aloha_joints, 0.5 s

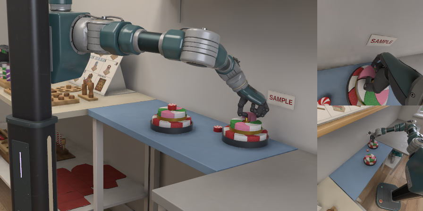R joints 89 97 -107 106 46 -58 95, 432 -553 879, 18 9 -98, 42 -91 -1, 18, tips 17 24 107, 17 68 109, 6 45 62, -10 42 56, -22 41 51. Torso joints 671. Base. Camera -1097 -1002 1307, 85 46 -24, 48 -87 3
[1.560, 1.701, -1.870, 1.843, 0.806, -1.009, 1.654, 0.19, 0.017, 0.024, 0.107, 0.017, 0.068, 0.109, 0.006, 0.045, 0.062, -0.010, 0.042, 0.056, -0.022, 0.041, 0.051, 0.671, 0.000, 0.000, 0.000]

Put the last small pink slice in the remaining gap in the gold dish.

[1.544, 1.692, -1.883, 1.843, 0.776, -1.013, 1.707, 0.03, 0.017, 0.030, 0.105, 0.018, 0.058, 0.105, 0.006, 0.045, 0.062, -0.011, 0.043, 0.056, -0.021, 0.041, 0.051, 0.671, 0.000, 0.000, 0.000]
